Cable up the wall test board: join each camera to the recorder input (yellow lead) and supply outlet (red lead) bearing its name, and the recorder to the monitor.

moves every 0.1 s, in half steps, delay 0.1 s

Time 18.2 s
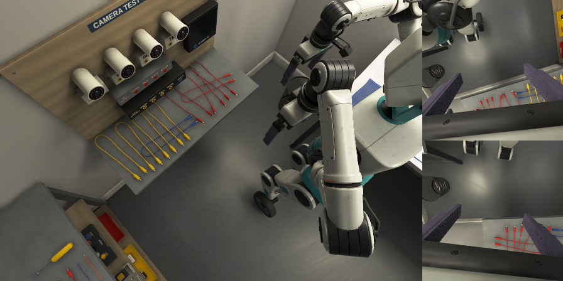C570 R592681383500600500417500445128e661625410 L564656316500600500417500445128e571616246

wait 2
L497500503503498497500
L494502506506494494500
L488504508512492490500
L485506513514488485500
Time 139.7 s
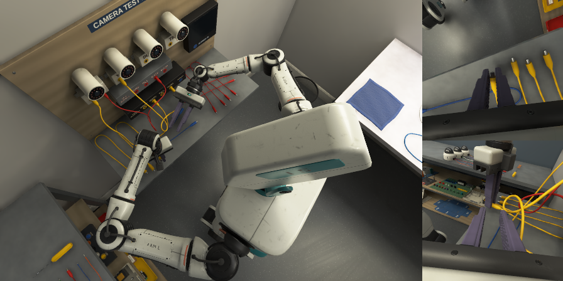C570 R471729346456534417412500547029e572685401 L457747316500600500412500452013e440680243

R494504487 L506478521501554502500
R488510474 L506482521500556500500
R481512464 L507486523500560500500
R477514459 L507490523500562500500
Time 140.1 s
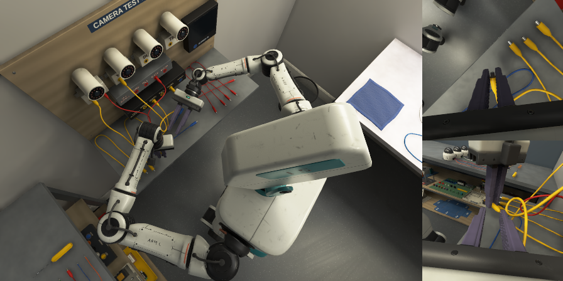C570 R469731342456534417411500547029e571685400 L459743321500600500400500492013e441677247

R480512462 L507494523500564500500
R487510471 L507494523500562500500e506486521
R493506485 L506494519502552501500e505490515
L504496513502538501500e504494511
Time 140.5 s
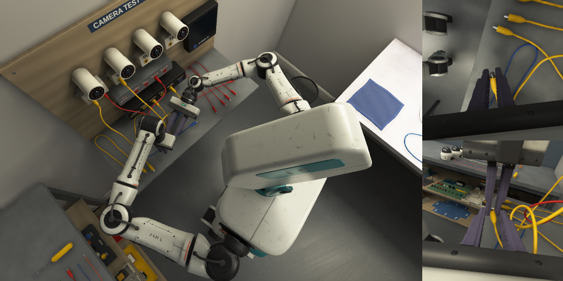C570 R465733334456534417411501546029e566687399 L460741326500600499407500537013e443676253

L504500507500522500500
hold
hold
hold
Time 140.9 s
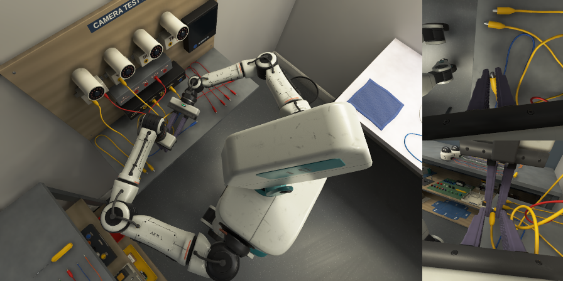C570 R465733334456534417412500547029e566687399 L461741327500600500413500550013e443675254

hold
hold
hold
R497512497502500499500
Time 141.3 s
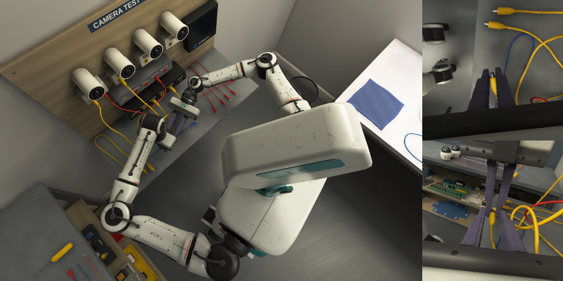C570 R465733334456534417412500547029e566687399 L461741327500600500413500549013e443675254

R494524494506502498500
R493528492505502496500
R495524491
R496520493502500499500
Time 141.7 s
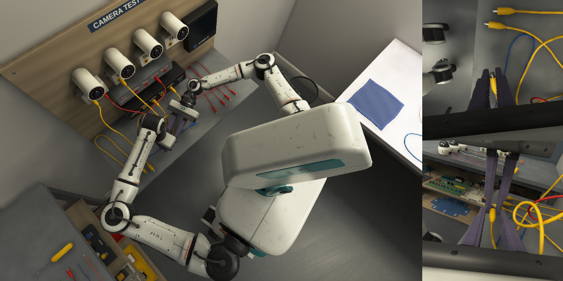C570 R464738333456537418412500547029e564688398 L461741327500600500413500549013e443675254

R496514493
hold
R499502498500500500471
hold
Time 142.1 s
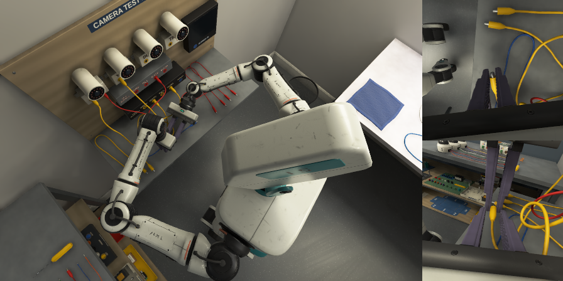C570 R463740332456538418412500547029e563690397 L461741327500600500413500549013e443675254

hold
hold
hold
hold
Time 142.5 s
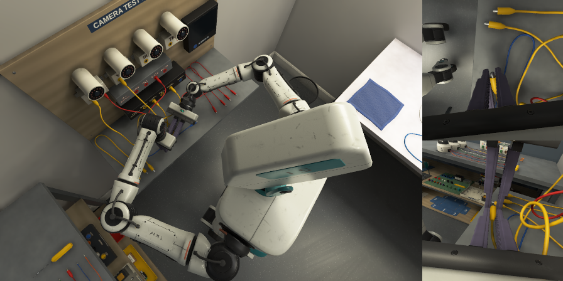C570 R463740332456538418412500547013e563690397 L461741327500600500413500549013e443675254

hold
hold
L498500501500500500513
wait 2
R502500499500500500500
R500500500
hold
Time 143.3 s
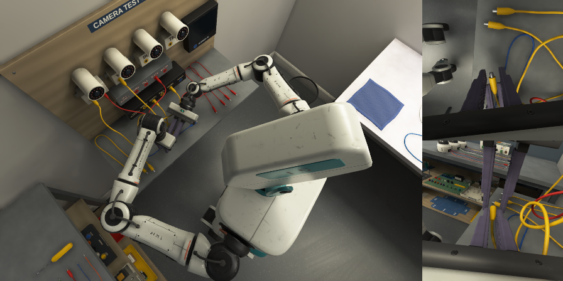C570 R463740332456538418412500547013e563690397 L461741327500600500413500549026e443675254

L497496490
L488486474
L483482464501494498500
L480486462505480490500
